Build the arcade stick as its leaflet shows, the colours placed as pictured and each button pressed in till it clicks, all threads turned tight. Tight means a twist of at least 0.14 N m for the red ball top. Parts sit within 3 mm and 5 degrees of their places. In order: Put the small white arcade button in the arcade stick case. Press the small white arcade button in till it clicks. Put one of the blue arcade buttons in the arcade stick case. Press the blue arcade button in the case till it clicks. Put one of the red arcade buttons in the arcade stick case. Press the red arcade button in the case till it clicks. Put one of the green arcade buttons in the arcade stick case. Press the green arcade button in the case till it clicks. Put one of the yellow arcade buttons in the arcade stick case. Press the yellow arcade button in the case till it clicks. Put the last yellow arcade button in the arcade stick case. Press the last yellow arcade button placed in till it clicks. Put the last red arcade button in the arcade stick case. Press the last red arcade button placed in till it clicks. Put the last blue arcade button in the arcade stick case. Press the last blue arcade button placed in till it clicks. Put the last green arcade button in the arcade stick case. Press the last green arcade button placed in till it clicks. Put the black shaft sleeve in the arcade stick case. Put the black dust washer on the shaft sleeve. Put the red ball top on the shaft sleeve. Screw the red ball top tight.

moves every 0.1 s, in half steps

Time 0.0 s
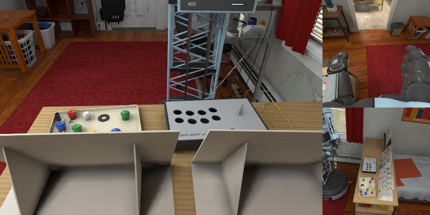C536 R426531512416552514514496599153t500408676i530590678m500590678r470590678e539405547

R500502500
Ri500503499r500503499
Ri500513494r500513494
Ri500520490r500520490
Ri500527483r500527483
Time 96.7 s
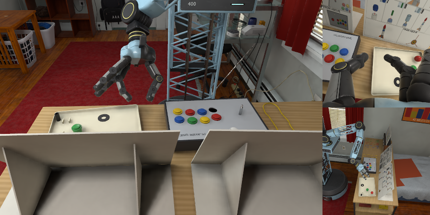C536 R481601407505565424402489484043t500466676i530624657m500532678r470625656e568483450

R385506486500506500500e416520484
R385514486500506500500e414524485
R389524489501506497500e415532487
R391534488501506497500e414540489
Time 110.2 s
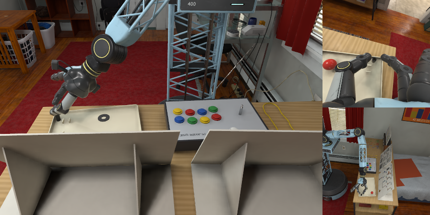C536 R412618416427568493479488597025t500475676i530623658m500523678r470625657e539489447

R503502501499500498500e499492503
Re499492503
hold
hold
hold
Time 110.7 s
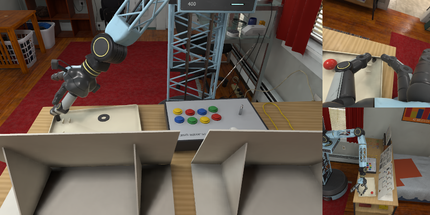C536 R413618416428569493479488597025t500475676i530623658m500523678r470625657e539489447

R500518500
R498530501
R497534499
R499530498
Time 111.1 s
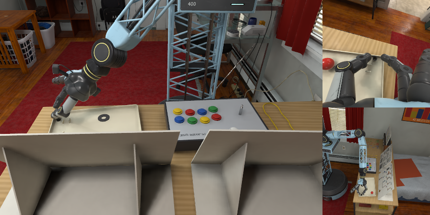C536 R412622416428569493479488597025t500475676i530623658m500523678r470625657e540493445

R500526500
R500524500
R500516500
hold
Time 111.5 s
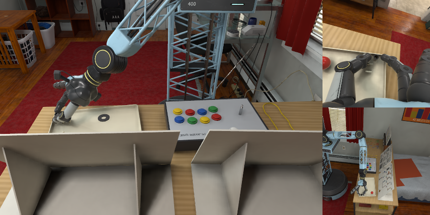C536 R412627416428569493479488597025t500475676i530623658m500523678r470625657e541499444

hold
R501502502500502500500t500501500i500501499m500499500
Rt500505500m500495500
R498502501
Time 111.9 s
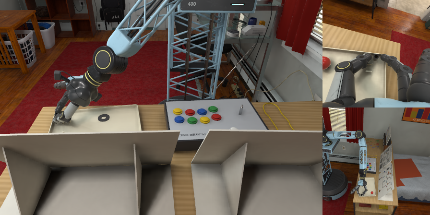C536 R412627416428569493480488597023t500476676i530623659m500521678r470625657e540498444

R498502501500502500500t500504500i500502498m500495500
Rt500504500m500495500
Rt500504500m500495500
R502504499500502500500t500504500m500495500
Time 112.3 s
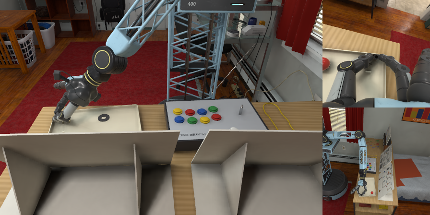C536 R412627416428569494481488597012t500481676i530622659m500516678r470625657e539497445

R502500499t500501500m500498499
R500482500t500503499i500501499m500493497r500496504
R501462502t500504498i500496504m500491496r500493506
R512450501500496500500t500505498i500492506r500493506
